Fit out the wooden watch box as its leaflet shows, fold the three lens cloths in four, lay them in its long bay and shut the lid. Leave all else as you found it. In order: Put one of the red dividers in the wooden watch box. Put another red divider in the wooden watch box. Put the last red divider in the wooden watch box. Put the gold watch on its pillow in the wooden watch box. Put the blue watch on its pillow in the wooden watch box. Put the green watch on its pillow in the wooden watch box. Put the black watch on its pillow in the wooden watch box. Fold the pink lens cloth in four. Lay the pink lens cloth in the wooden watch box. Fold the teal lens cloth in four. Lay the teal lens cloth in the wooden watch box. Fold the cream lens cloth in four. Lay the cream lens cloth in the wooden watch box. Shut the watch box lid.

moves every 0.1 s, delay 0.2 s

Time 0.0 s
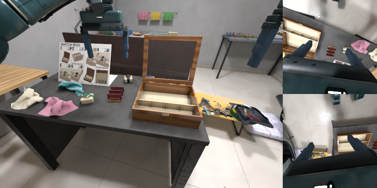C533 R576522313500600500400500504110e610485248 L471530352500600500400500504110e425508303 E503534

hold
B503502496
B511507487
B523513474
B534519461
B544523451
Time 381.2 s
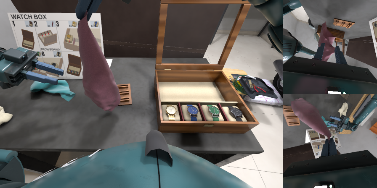C548 R469518323431570518435451441002e571516305 L434562323590544503497500600034e367537249 E506549

R500500500515491501500
R500501500516491501500
R500501500516491501500
R500500500516491500500
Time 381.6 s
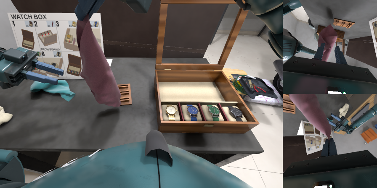C548 R468518323426564522447465423002e573519305 L434562323590544503497500600034e367537249 E506549

R500500500516492500500
R500500500515493501500
R500500500513493501500
R500500500510494500500
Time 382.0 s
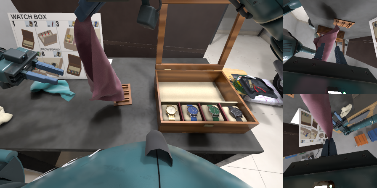C548 R468519323423558527457484411002e576522305 L434562323590544503497500600034e367537249 E506549

R500500500507496500500
R500500499504498500500
hold
R500500500
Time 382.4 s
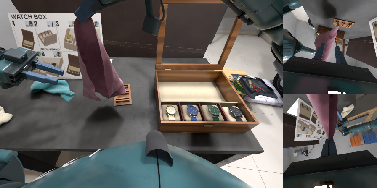C548 R469519323420553529464496407002e578524305 L434562323590544503497500600034e367537249 E506549

hold
hold
hold
hold
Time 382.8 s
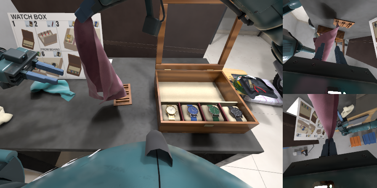C548 R469519323420553529464497407002e578524305 L434562323590544503497500600034e367537249 E506549

hold
hold
hold
hold
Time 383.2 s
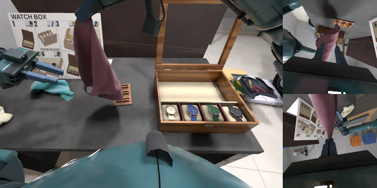C548 R469519323420553529464497407002e578524305 L434562323590544503497500600034e367537249 E506549

hold
hold
hold
hold
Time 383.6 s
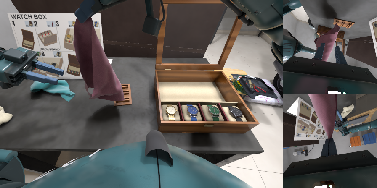C548 R469519323420553529464497407002e578524305 L434562323590544503497500600034e367537249 E506549

hold
hold
hold
hold
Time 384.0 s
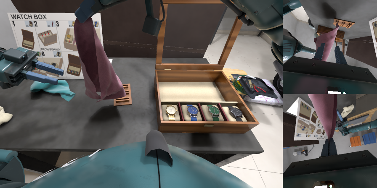C548 R469519323420553529464497407002e578524305 L434562323590544503497500600034e367537249 E506549

hold
hold
hold
hold
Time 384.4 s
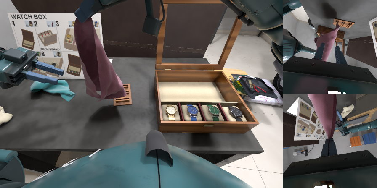C548 R469519323420553529464497407002e578524305 L434562323590544503497500600034e367537249 E506549

hold
hold
hold
hold
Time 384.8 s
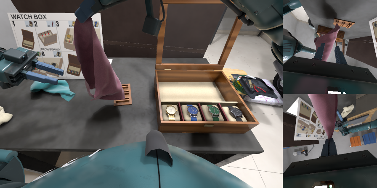C548 R469519323420553529464497407002e578524305 L434562323590544503497500600034e367537249 E506549

hold
hold
hold
hold
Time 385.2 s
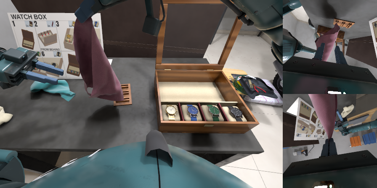C548 R469519323420553529464497407002e578524305 L434562323590544503497500600034e367537249 E506549

hold
hold
hold
hold
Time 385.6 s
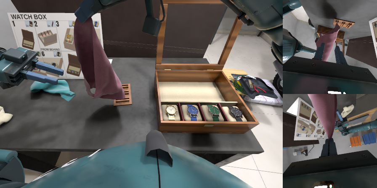C548 R469519323420553529464497407002e578524305 L434562323590544503497500600034e367537249 E506549

hold
hold
hold
hold
